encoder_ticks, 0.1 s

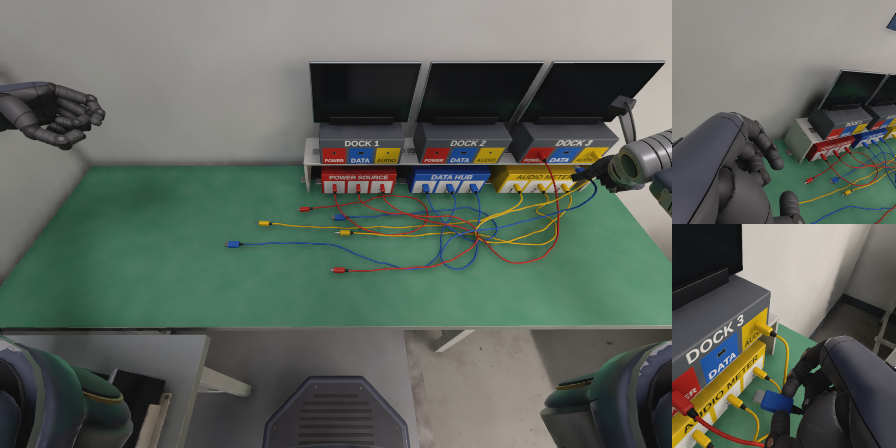R joints 78 81 -86 80 44 -61 95, 560 -562 965, 45 10 -88, 25 -97 2, 5, tips 18 32 106, 18 60 108, 7 45 64, -10 43 57, -22 42 51. L joints 66 72 -35 61 107 -103 9, 479 385 1140, -16 -81 -56, -98 19 0, 12, tips 18 -28 107, 17 -66 108, 6 -43 74, -10 -40 66, -21 -39 59. Torso joints 556. Base. Head 0 54. Camera 106 0 1407, 59 0 -81, 0 -100 0
2933,2965,1071,2954,2554,1348,3123,5,18,32,106,18,60,108,7,45,64,-10,43,57,-22,42,51,2804,2870,1654,2747,3262,876,2145,12,18,-28,107,17,-66,108,6,-43,74,-10,-40,66,-21,-39,59,556,0,0,2048,2049,2662

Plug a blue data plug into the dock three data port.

2859,2966,1077,2849,2527,1331,3171,0,18,39,103,19,52,103,7,45,63,-10,43,56,-21,42,51,2803,2871,1654,2745,3262,875,2145,12,18,-28,107,18,-66,108,6,-44,74,-10,-40,66,-21,-40,59,555,0,0,2048,2047,2661
